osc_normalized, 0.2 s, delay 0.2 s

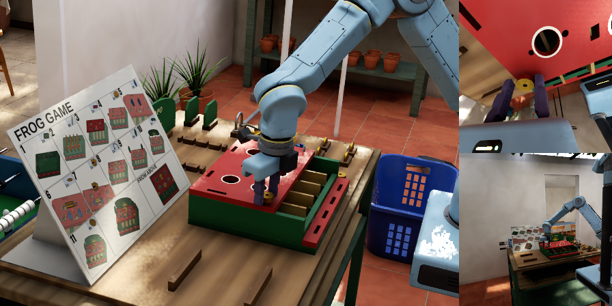R 465 305 112, 1 0 -100, -30 -95 0, 36. Camera 147 1438 730, 31 -85 -42, -93 -36 5

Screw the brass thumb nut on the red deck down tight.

[0.004, 0.000, 0.001, 0.000, -0.001, 0.010, 1.00]
